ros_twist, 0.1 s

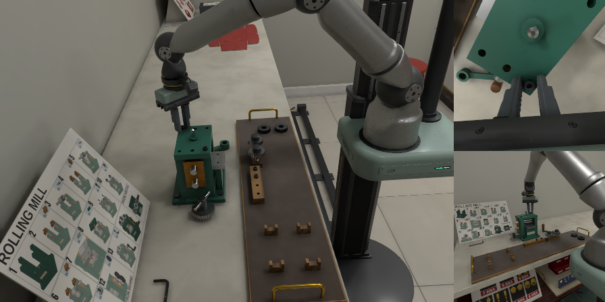R 39 -589 183, 0 1 -100, 64 -77 0, 19. Base. Camera 973 -439 718, -83 -3 -56, 1 100 -7

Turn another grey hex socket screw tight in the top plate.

twist: {linear: {x: 0.000, y: 0.000, z: 0.000}, angular: {x: 0.00, y: 0.00, z: 0.00}}
gripper: {position: 0.000}
cmd_vel: {linear: {x: 0.000, y: 0.000}, angular: {z: 0.00}}
